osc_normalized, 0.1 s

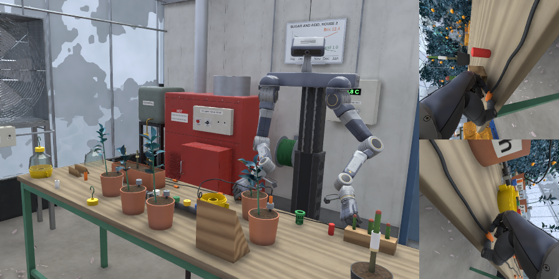R 502 -122 2, 1 -54 -84, 100 1 0, 10, tips 17 29 106, 18 65 107, 6 43 74, -10 40 66, -21 39 59. L 501 481 2, 2 62 -79, -100 3 0, 8, tips 18 -30 106, 18 -62 108, 6 -43 74, -10 -40 66, -22 -39 60. Base. Camera 1936 825 624, -77 -61 -18, -63 78 3

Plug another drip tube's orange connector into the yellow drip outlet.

[-0.003, 0.000, -0.004, 0.000, 0.000, 0.000, 0.79, 0.000, 0.000, 0.000, 0.000, 0.000, 0.000, 0.000, 0.000, 0.000, 0.000, 0.000, 0.000, 0.000, 0.000, 0.000, -0.001, -0.001, -0.003, 0.000, 0.000, 0.000, 0.77, 0.000, 0.000, 0.000, 0.000, 0.000, 0.000, 0.000, 0.000, 0.000, 0.000, 0.000, 0.000, 0.000, 0.000, 0.000, 0.000, 0.000, 0.000]
